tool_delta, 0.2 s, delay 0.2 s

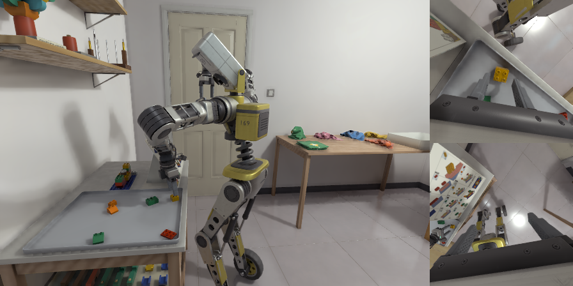R -52 37 1388, 0 100 0, 54 0 84, 110. L -185 449 863, 12 99 6, 53 -2 -85, 48. Base. Camera 503, 0 25 97, 100 -1 0

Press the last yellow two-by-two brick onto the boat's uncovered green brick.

R500500500 L496500527500500500500 B500500500
